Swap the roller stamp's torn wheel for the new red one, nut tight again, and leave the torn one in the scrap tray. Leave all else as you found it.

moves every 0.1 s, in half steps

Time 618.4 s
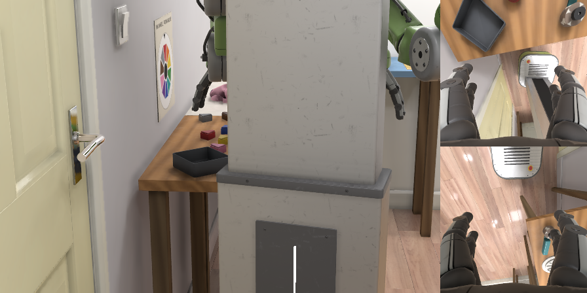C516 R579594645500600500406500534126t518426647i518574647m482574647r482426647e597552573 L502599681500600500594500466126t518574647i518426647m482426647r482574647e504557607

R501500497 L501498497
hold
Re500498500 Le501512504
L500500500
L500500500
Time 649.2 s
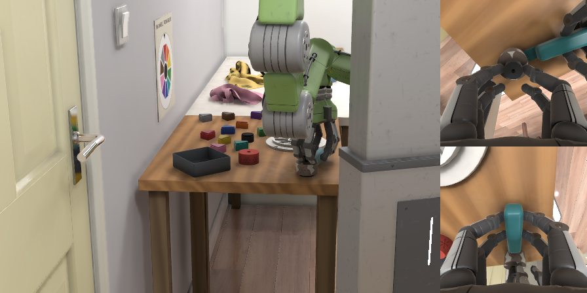C516 R562643723493598481594500466020t518483646i518519646m482519645r482482645e606578669 L556635693500600500568500573028t519521646i518478647m482478646r482522646e533590621

L504498502500464500500t500492497i500513496m500512496r500488496
L506500506500434500500t500491497i500514495m500512496r500488496
L505500511500408500500t500490497
L504498514500392500500i500513496m500504499r500496499
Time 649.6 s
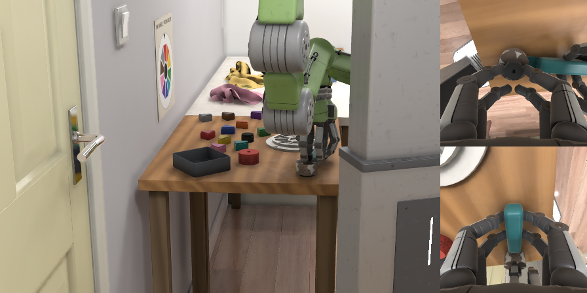C516 R562643723493598480594500466020t518483646i518519646m482519645r482482645e606578669 L556635694500600500531500595024t519520646i518480646m482490642r482510642e534589622

L501498516500386500500
L498498516500386500500t500492498i500512497m500500501r500500501
L495498513501386502500t500493498i500510497m500497501r500503501
L491498511501386502500t500495499i500507498m500495502r500505502
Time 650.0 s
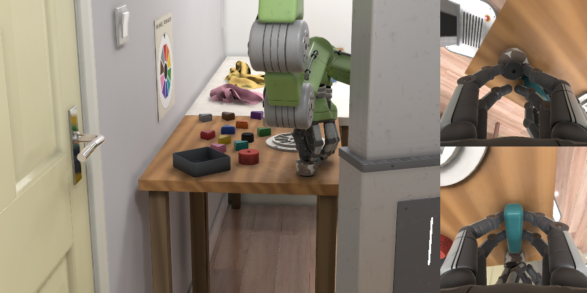C516 R562643723493598480594500466020t518483646i518519646m482519645r482482645e606578669 L556635698500600500441500581025t518520646i518479646m482490643r482510643e534586625

L489498509500386500500t500496499i500505499m500494502r500506502
L486498507500386500500t500497499i500504499m500494502r500506502
L483498504500388500500t500497499i500503499m500495501r500505501
L484498501500388500500t500498499i500503499m500496501r500504501
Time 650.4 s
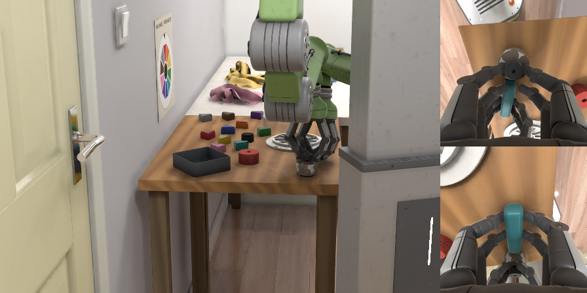C516 R562643723493598480594500466020t518483646i518519646m482519645r482482645e606578669 L553635700500600500401500511026t518520647i518479647m482483645r482517645e534583626

L483498497500386500500t500497499i500504499m500498501r500502501
L484498494500386500500t500494498i500508497m500504499r500496499
L486500490500386500500t500491497i500512496m500509497r500491497
L488500486501386502500
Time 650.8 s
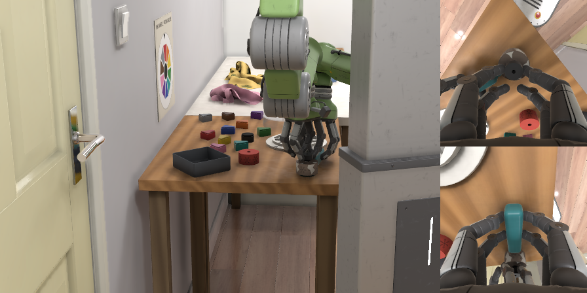C516 R562643723493598480594500466020t518483646i518519646m482519645r482482645e606578669 L549635699500600500425500433023t518519646i518480646m482488644r482512644e533580624

L490498485501386502500t501493498i499510497m500504499r500496499
L492498484500386500500t501495499i499507498m500498501r500502501
L496498483500386500500t501496499i499505499m500495502r500505502
L500498483500388500500t500497499i499504499m500494502r500506502
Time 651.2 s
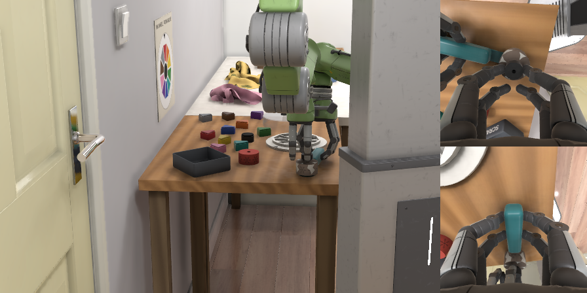C516 R562643723493598481594500466020t518483646i518519646m482519645r482482645e606578669 L548635696500600500499500400024t519520646i518480646m482487644r482513644e532577621

L504498481500386500500i499503500m500495502
L507498481500386500500t500498500i499502500m500496501r500504501
L510498483500386500500i499502500
L513498487500386500500i499502500
